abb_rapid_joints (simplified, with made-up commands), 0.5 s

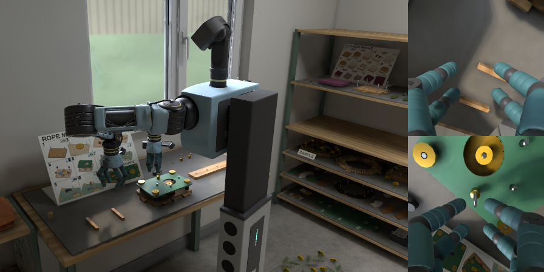R joints 49 15 -73 102 -129 101 134, 371 10 118, 1 0 -100, -55 84 0, 20, tips 19 -19 131, 19 17 131, -19 18 131, -19 -17 131. L joints 99 62 -124 122 -102 65 -102, 378 239 125, 1 0 -100, -96 -27 0, 41, tips 19 29 131, 19 -29 131, -19 -29 131, -19 29 131. Torso joints 763. Base. Camera -686 1075 820, 56 -76 -34, -79 -61 4
T_ROB_R: MoveAbsJ [48.9,15.1,-73.1,102.4,-128.7,100.7,134.2], v10, fine, tool0;
T_ROB_R: g_MoveTo 20.0;
T_ROB_R: Set_thumb [18.7,-19.1,130.7];
T_ROB_R: Set_index [18.6,17.1,130.7];
T_ROB_R: Set_middle [-18.6,17.5,131.2];
T_ROB_R: Set_ring [-18.6,-16.9,131.1];
T_ROB_L: MoveAbsJ [98.5,62.1,-124.2,122.4,-101.9,65.1,-102.4], v10, fine, tool0;
T_ROB_L: g_MoveTo 41.4;
T_ROB_L: Set_thumb [18.8,28.7,131.3];
T_ROB_L: Set_index [18.6,-28.9,130.9];
T_ROB_L: Set_middle [-18.6,-28.7,130.9];
T_ROB_L: Set_ring [-18.6,28.5,130.7];
Set_torso [762.9];
Set_base [0.0,0.0,0.0];

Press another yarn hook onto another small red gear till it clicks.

T_ROB_R: MoveAbsJ [55.9,26.4,-72.2,108.2,-118.9,99.7,122.7], v150, fine, tool0;
T_ROB_R: Set_thumb [18.7,-18.1,131.2];
T_ROB_R: Set_index [18.6,17.7,131.3];
T_ROB_R: Set_middle [-18.6,18.7,130.8];
T_ROB_R: Set_ring [-18.6,-18.0,131.0];
T_ROB_L: MoveAbsJ [98.6,62.1,-124.1,122.5,-101.8,65.2,-102.3], v10, fine, tool0;
T_ROB_L: Set_index [18.6,-28.8,130.9];
T_ROB_L: Set_middle [-18.6,-27.9,131.3];
T_ROB_L: Set_ring [-18.6,28.8,130.6];
